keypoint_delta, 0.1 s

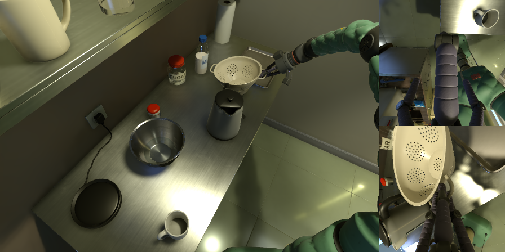R 367 673 789, -57 79 24, 70 31 64, 12. L -96 428 -106, 0 100 0, 4 0 100, 102. Camera 822, 1 82 58, 100 -1 0

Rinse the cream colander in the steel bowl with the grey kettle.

R508511499494491511477485497 L500500500500500499500500499
